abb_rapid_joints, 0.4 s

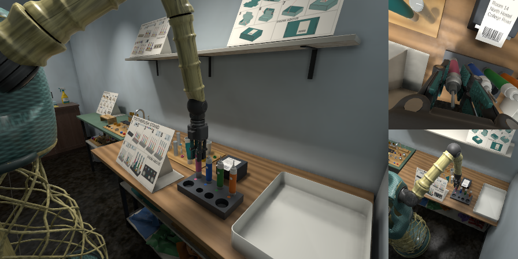R joints 131 24 -13 115 -24 -13 0, 592 -463 951, 0 0 -100, -6 -100 0, 25. Torso joints 812. Base. Camera 7 -945 1335, 72 62 -32, 65 -76 -2
MoveAbsJ [131.0,23.8,-12.9,114.9,-23.5,-13.0,0.2], vmax, fine, tool0;
g_MoveTo 25.1;
Set_torso [811.6];
Set_base [0.0,0.0,0.0];

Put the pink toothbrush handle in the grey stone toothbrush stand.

MoveAbsJ [128.4,24.0,-12.3,113.9,-23.4,-11.4,0.2], vmax, fine, tool0;
g_MoveTo 0.0;
Set_base [0.1,0.0,0.0];
